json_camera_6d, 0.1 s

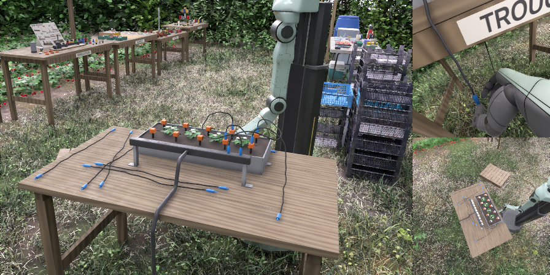R 216 236 1994, 61 76 -24, -68 34 -65, 9, tips 23 36 129, 24 76 131, 8 52 89, -13 48 79. Base. Camera 1507, 3 -93 -38
{"arm": {"position": [0.216, 0.236, 1.994], "rotation": [0.412, -0.558, -0.720, -0.681, 0.336, -0.650], "gripper": 0.009, "thumb": [0.023, 0.036, 0.129], "index": [0.024, 0.076, 0.131], "middle": [0.008, 0.052, 0.089], "ring": [-0.013, 0.048, 0.079]}, "base": [0.000, 0.000, 0.000]}

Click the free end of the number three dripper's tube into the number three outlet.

{"arm": {"position": [0.229, 0.239, 1.980], "rotation": [0.405, -0.543, -0.735, -0.681, 0.357, -0.639], "gripper": 0.010, "thumb": [0.023, 0.035, 0.129], "index": [0.024, 0.077, 0.131], "middle": [0.008, 0.052, 0.089], "ring": [-0.013, 0.048, 0.079]}, "base": [0.000, 0.000, 0.000]}
